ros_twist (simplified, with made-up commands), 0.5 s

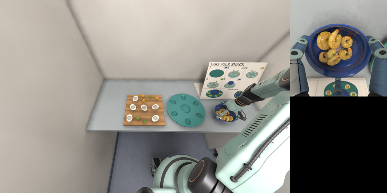R 356 -368 -7, 1 -1 -100, 55 84 0, 135, tips 0 -80 146, 65 34 147, -64 34 147. Base. Head 0 54. Camera 42 211 642, 58 0 -81, 0 -100 0

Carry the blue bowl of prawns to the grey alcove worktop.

twist: {linear: {x: 0.000, y: 0.000, z: 0.000}, angular: {x: 0.00, y: 0.00, z: 0.00}}
gripper: {position: 0.142}
thumb: {thumb_x: 0.001, thumb_y: -0.044, thumb_z: -0.019}
index: {index_x: 0.040, index_y: 0.031, index_z: -0.016}
middle: {middle_x: -0.046, middle_y: 0.035, middle_z: -0.015}
cmd_vel: {linear: {x: 0.000, y: 0.000}, angular: {z: 0.000}}
head: {pan: 0.00, tilt: 0.00}
